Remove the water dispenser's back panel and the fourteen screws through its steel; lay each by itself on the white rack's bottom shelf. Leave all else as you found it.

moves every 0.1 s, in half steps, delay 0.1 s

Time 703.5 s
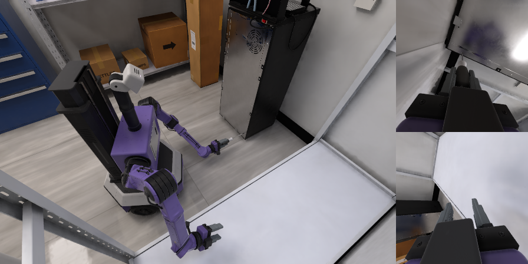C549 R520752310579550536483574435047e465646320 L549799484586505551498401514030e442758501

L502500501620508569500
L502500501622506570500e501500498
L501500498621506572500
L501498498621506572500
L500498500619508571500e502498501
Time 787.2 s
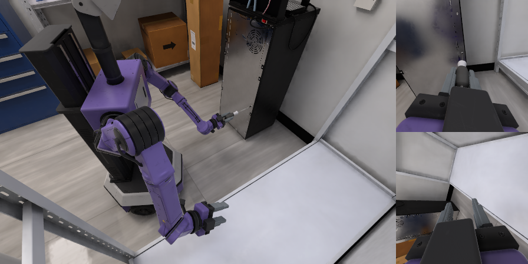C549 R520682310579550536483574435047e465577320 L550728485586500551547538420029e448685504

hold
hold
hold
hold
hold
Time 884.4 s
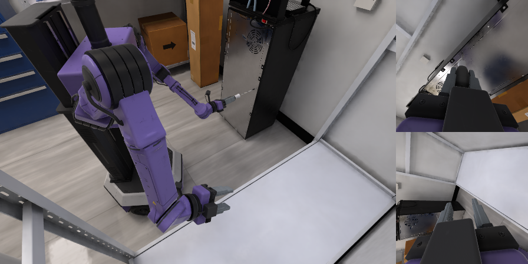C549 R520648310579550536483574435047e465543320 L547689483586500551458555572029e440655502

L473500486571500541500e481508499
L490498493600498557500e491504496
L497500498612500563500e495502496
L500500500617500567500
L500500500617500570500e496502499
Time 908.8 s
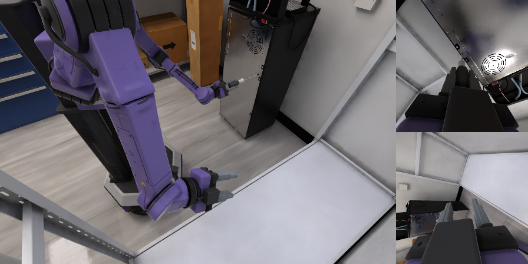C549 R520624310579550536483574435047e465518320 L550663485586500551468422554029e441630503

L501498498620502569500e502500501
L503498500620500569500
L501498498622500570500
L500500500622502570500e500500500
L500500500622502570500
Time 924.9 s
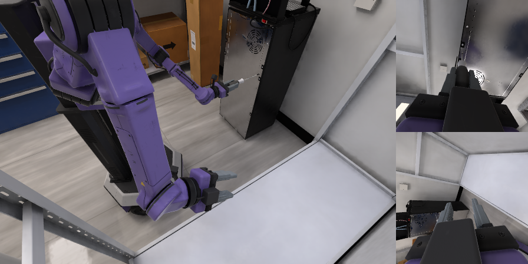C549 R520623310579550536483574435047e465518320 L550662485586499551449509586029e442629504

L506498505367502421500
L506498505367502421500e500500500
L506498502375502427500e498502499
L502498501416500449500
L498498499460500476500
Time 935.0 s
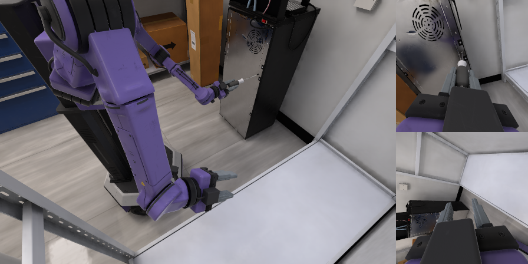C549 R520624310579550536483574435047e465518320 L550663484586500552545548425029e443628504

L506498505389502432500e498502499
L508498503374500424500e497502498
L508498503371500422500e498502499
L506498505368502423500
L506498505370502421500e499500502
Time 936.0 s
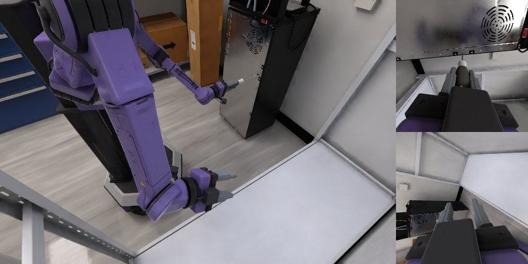C549 R520624310579550536483574435047e465518320 L550662484586500551510402485029e442629504

L506500505368500423500e498502499
L506498505367500421500e501500498
L506500505367500421500e501500498
L506500505367500421500e501500498
L506500505368500423500e501500498
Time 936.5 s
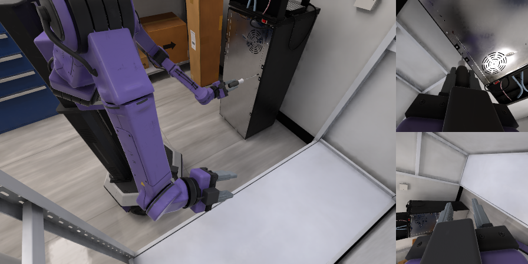C549 R520624310579550536483574435047e465518320 L550662484586500551462434564029e441629503

L506500505368502423500
L506500505367502421500e500500500
L506500505367502421500
L508498503367502421500
L508498503368502423500e501500498
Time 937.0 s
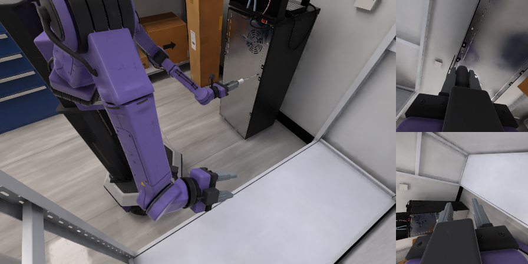C549 R520624310579550536483574435047e465518320 L549663484586499551451530582029e441630503

L508498503368502423500e498500499
L506498502375502427500e498502499
L502498501413502450500
L498498499460502476500
L497498498503502500500
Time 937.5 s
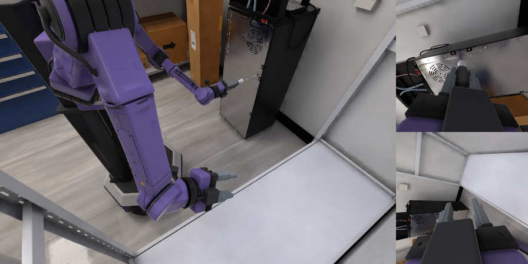C549 R520624310579550536483574435047e465518320 L549662484586500552481593532029e441630503

L498500499530500517500
L500498497560500533500
L498498499587500550500e498500499
L498500499606502562500
L500500500617502567500e496502499
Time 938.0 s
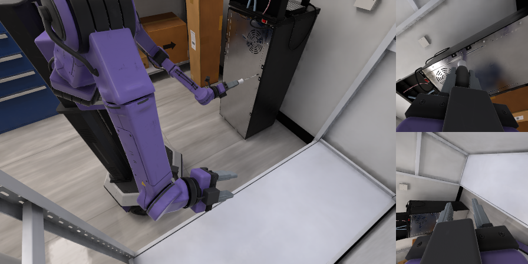C549 R520624310579550536483574435047e465518320 L549662484586500552465573558029e441630503

L500500500620502569500
L501500498620502569500
L501498498620500569500e500500503
L501498498620500569500
L500498500622502570500e499500502
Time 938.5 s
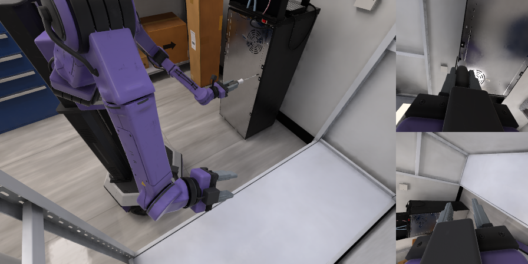C549 R520624310579550536483574435047e465518320 L549662484586500551449488585029e441630503

L500500500622502570500
L500500500622502570500e499498502
L500500500620502569500
L500498500620502569500e499500502
L500498500620502569500
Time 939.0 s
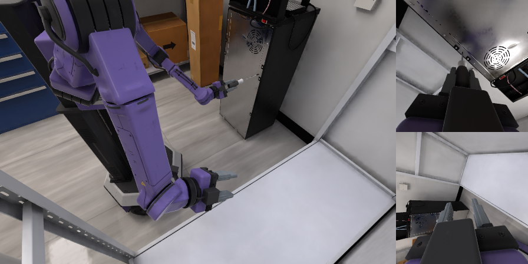C549 R520624310579550536483574435047e465518320 L549663484586500551476412540029e441629503

L500500500620502569500
L500500500622502570500e502500501
L502500501622500570500
L502500501622500570500e498502499
L500498500620500569500
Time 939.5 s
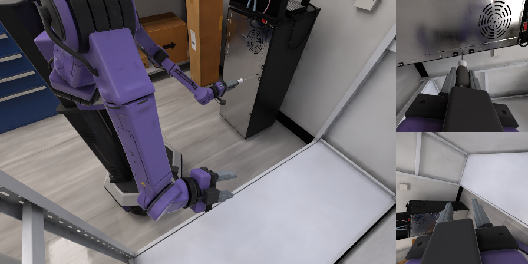C549 R520624310579550536483574435047e465518320 L549663484586500551523411461029e441629504

L500498500620500569500
L500498500620500569500e502500501
L500498500622502570500
L500498500622502570500e498502499
L502498501617502567500
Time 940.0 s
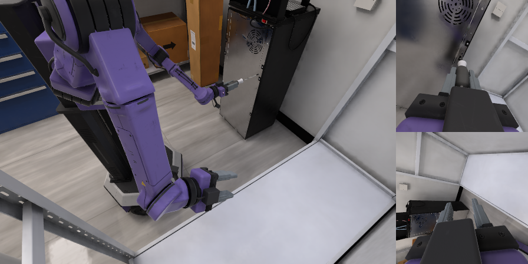C549 R520624310579550536483574435047e465518320 L549663484586501551551486415029e441629504

L504498501596500555500
L508500503571500539500
L508500503541500522500
hold
hold
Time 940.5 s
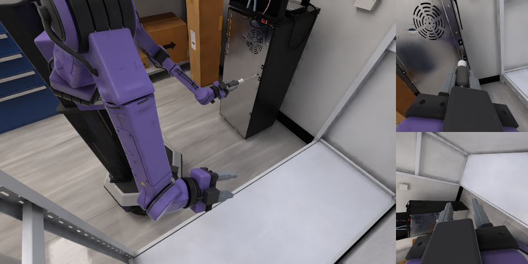C549 R520624310579550536483574435047e465518320 L549663484586500552546547424029e442629504

hold
hold
hold
L505498504470502481500
L506498505438502463500e498502499
L506498505414502448500e498502499
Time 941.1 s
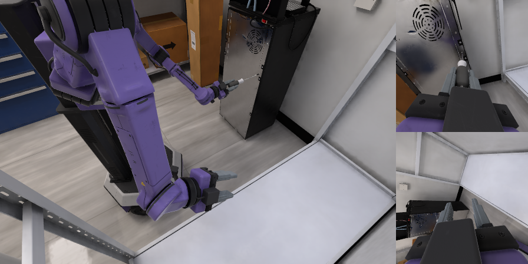C549 R520624310579550536483574435047e465518320 L549663484586500552546546424029e442629504

L506498505403502443500e497502498
L508498503400502440500
L508498503398502439500
L508498503398502439500e502500501
L506498505403502443500e499502502
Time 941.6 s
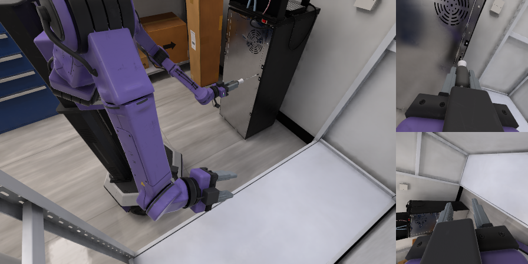C549 R520624310579550536483574435047e465518320 L549663484586500551550477417029e442629503

L506498505429502459500
L506498505459502475500
hold
hold
hold
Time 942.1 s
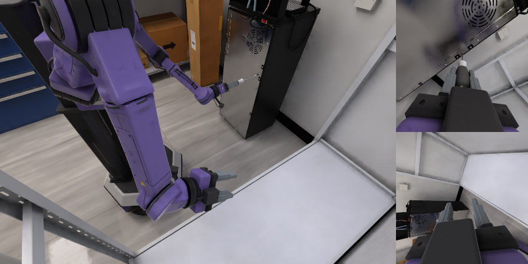C549 R520624310579550536483574435047e465518320 L549663484586501551538432437029e441629504

hold
L500498500
L491498496
L472498485
L455500473506500502500
L460500476538500520500
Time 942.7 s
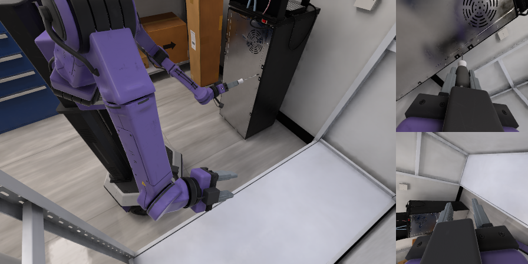C549 R520624310578550536483574435047e465518320 L548662484586500550537432437029e440629504

L478500486576500542500e488506496
L492500497606500562500e494504495
L500500500613498566500e496504495
L502498501587498550500
hold
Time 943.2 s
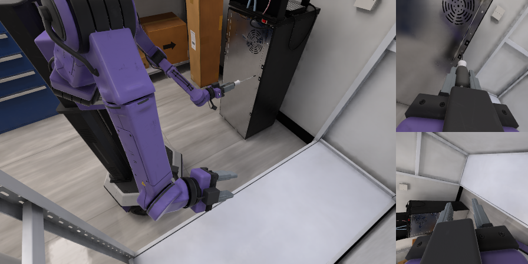C549 R520624310579550536483574435047e465518320 L544663481586500551550480416029e438630504

hold
hold
hold
hold
hold
R500490500e500490500 L500490500e498490499
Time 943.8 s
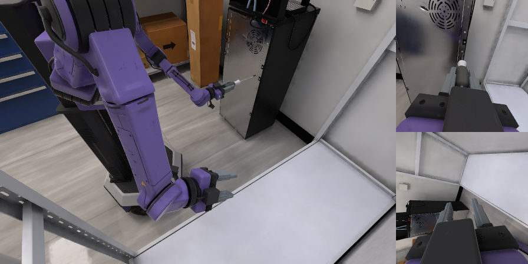C549 R520624310579550536483574435047e465518320 L544662481586500551551505414029e438631504

R500476500e500476500 L500476500502500501500e498476499
R500456500e499458502 L500456500e499458502
R498440499e498444506 L497440500e499448504
R498434499e497438508 L499432502e498442506
R500436500e498438506 L500436500e499442504
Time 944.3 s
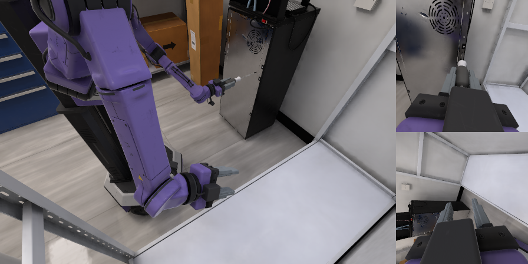C549 R520617310579550536483574435047e465513321 L544655481586501551551506414029e438626504

R500442500e499442502 L500442500e500444500
R500446500e500444500 L500444500e501444498
R500450500e501448496 L500450500e500444497
R500462500e504458491 L500460500e502450494
hold
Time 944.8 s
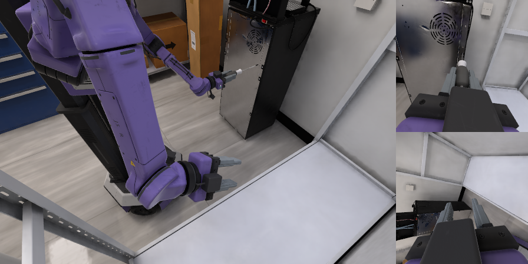C549 R520605310579550536483574435047e465501321 L544644481586501551551506414029e438614505

hold
hold
L500498500
R499496502
hold
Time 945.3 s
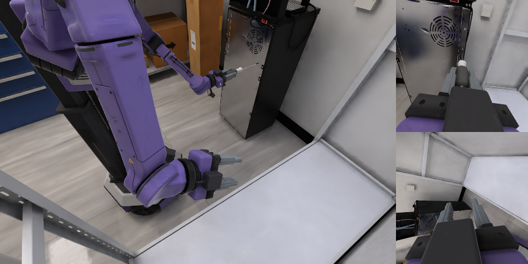C549 R520604310579550536483574435047e465498320 L544642481586501551551506414029e438610504

hold
L500498500
L505492504e510492510
L510486507498500499500e520484517
L511484508e523480519
L508488506
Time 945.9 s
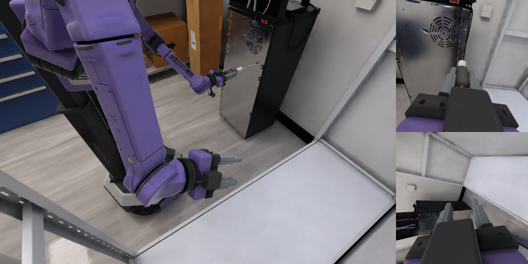C549 R520603310579550536483574435047e465498320 L544641481586500551551505414029e439609505

hold
hold
hold
hold
L513498507
L525498513
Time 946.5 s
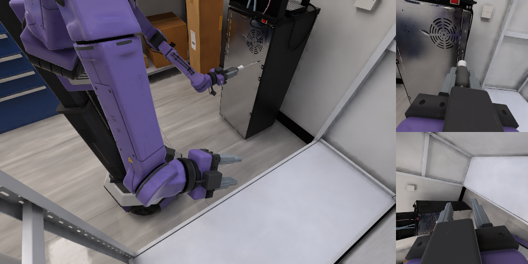C549 R520603310579550536483574435047e465498320 L545640482586501551551505414029e441608507

L528498515
R500500500 L524500515
L517500510
L510500507
L506500505
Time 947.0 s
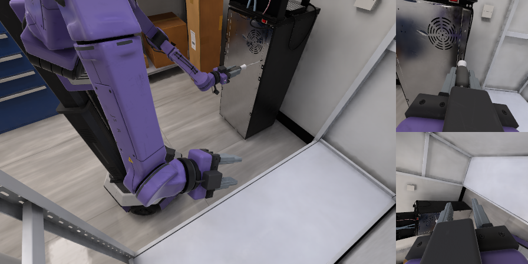C549 R520603310579550536483574435047e465498320 L550640484586501551551505414029e444607506

L505498504
hold
hold
hold
hold
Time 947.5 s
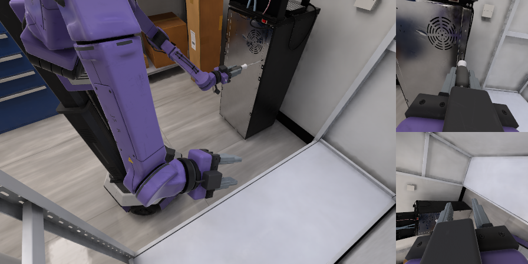C549 R520603310579550536483574435047e465498320 L551640485586501551551505414029e444606506

L503500502
L505500504495500496500
L508500503463500476500
L508498503432500458500e500502497
L506498505435500460500
L506498505457502474500
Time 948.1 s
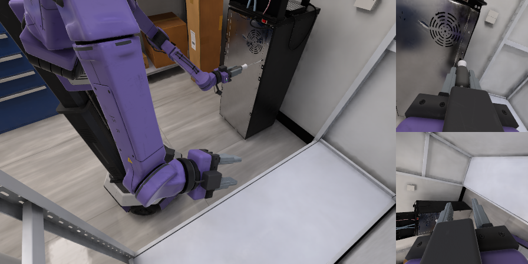C549 R520603310579550536483574435047e465498320 L551640485586501551551481416029e445606506

hold
hold
hold
hold
L506498505460500474500
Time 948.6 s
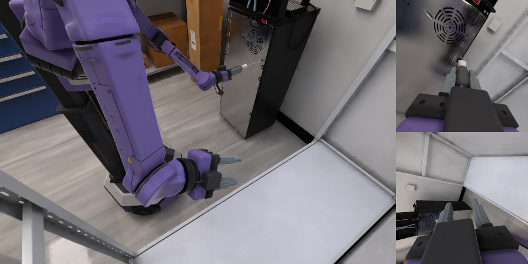C549 R520603310579550536483574435047e465498320 L551640485586501551548466419029e444607506

L508498506422500451500e500502497
L508498506389500432500e498502496
L508498506376500426500e497502498
L506498505371500422500e497502498
L506498505371500422500e497502498
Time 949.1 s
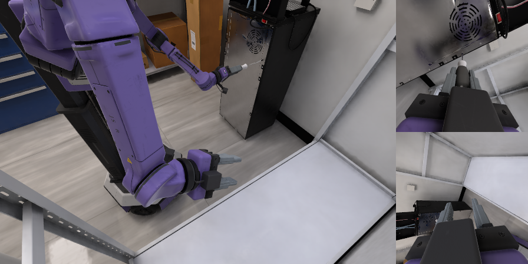C549 R520603310579550536483574435047e465498320 L551640485586501551528415455029e444607506

L506498505370500421500e497502498
L506498505368500423500e498502499
L506498505368500423500e500502497
L506500505368500423500e500502497
L506500505370500421500e500502497
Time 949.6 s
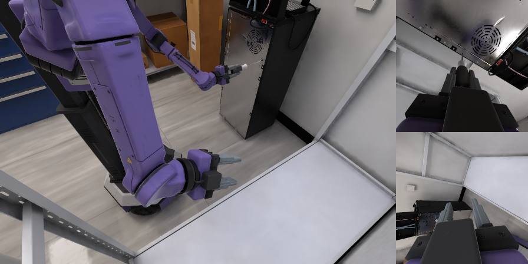C549 R520603310579550536483574435047e465498320 L551640485586500551482407531029e443608505

L506500505368500423500e500500497
L506498505368500423500e500500497
L506498505368500423500e498500499
L506500505370500424500e498502499
L506500505371500422500e500500500
